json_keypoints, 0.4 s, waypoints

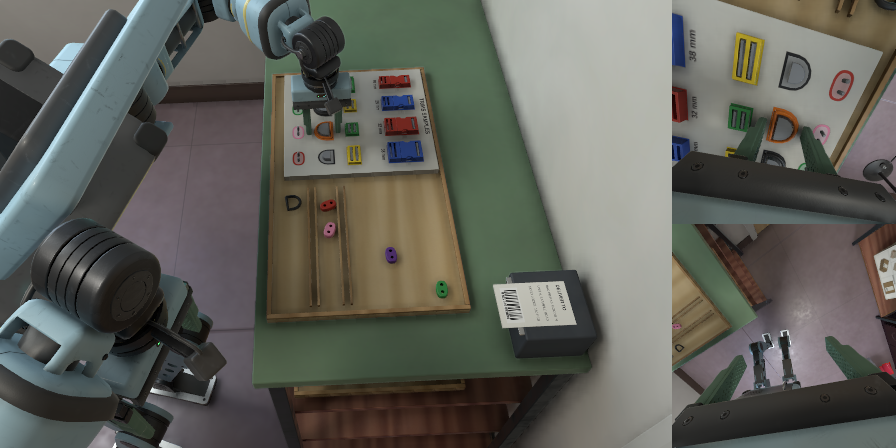R 396 -173 311, 0 0 -100, 0 -100 0, 110. L 367 466 39, 0 0 -100, -94 -34 0, 48. Base. Camera 641 -337 907, -17 55 -82, 96 27 -2
{"right": {"points": [396.0, -173.0, 431.0, 396.0, -108.0, 311.0, 396.0, -238.0, 311.0]}, "left": {"points": [367.1, 465.7, 159.3, 335.3, 454.4, 39.3, 399.3, 477.4, 39.4]}, "base": [0.0, 0.0, 0.000]}

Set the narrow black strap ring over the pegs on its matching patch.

{"left": {"points": [365.4, 441.3, 189.8, 332.7, 433.6, 69.7, 398.8, 449.3, 69.9]}}
